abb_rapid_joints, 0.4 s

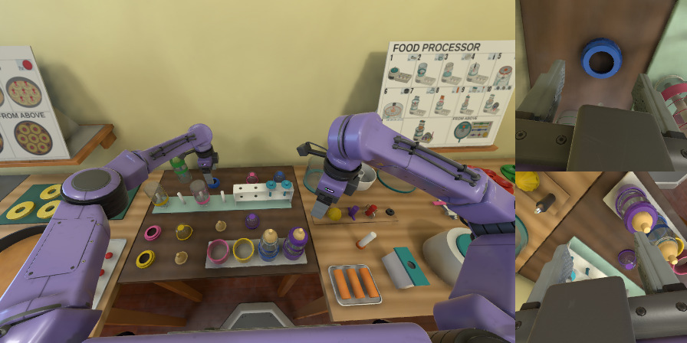R joints 87 57 116 128 -23 -140 -109, 372 -184 252, 0 0 -100, -83 56 0, 70. L joints 92 21 71 52 -49 -93 -32, 648 185 68, -1 -1 -100, -100 -1 1, 76. Torso joints 787. Base. Camera 129 -3 642, 68 -2 -74, -4 -100 0
T_ROB_R: MoveAbsJ [86.8,56.9,115.6,127.8,-22.6,-140.4,-108.6], vmax, fine, tool0;
T_ROB_R: g_MoveTo 69.9;
T_ROB_L: MoveAbsJ [92.3,20.9,71.3,52.3,-49.0,-92.5,-32.2], vmax, fine, tool0;
T_ROB_L: g_MoveTo 76.2;
Set_torso [786.8];
Set_base [0.0,0.0,0.0];

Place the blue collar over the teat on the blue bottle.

T_ROB_R: MoveAbsJ [86.8,56.9,115.6,127.7,-22.6,-140.5,-108.7], vmax, fine, tool0;
T_ROB_L: MoveAbsJ [89.3,20.0,69.9,51.0,-51.8,-87.8,-34.7], vmax, fine, tool0;
